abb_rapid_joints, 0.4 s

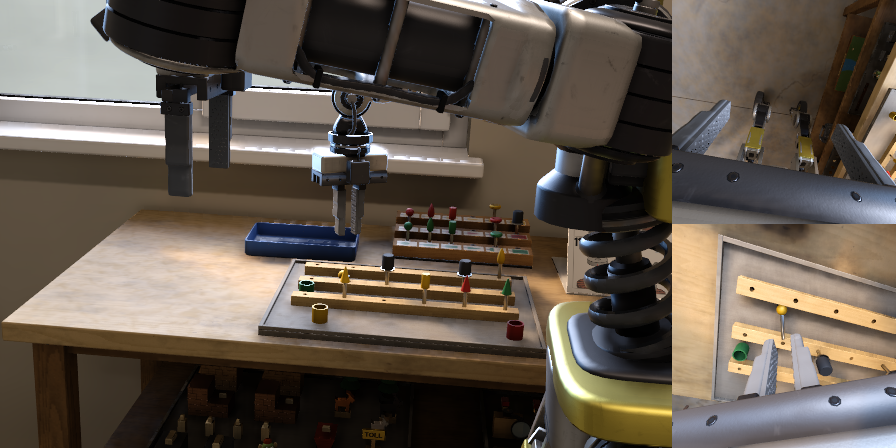R joints 61 90 -84 99 -91 68 -112, 331 -485 104, -2 4 -100, -86 -51 0, 16. L joints 101 27 -86 104 -78 97 -102, 399 64 314, 0 0 -100, 0 -100 0, 110. Torso joints 459. Base. Camera 148 847 502, 14 -95 -28, -99 -16 4
T_ROB_R: MoveAbsJ [61.2,89.6,-84.0,98.8,-91.2,68.3,-111.8], vmax, fine, tool0;
T_ROB_R: g_MoveTo 16.2;
T_ROB_L: MoveAbsJ [100.8,26.9,-85.7,103.8,-78.4,96.5,-102.2], vmax, fine, tool0;
T_ROB_L: g_MoveTo 110.0;
Set_torso [459.3];
Set_base [0.0,0.0,0.0];

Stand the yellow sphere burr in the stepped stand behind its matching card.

T_ROB_R: MoveAbsJ [59.0,84.9,-84.9,87.2,-77.9,69.6,-116.4], vmax, fine, tool0;
Set_base [0.1,0.0,0.0];
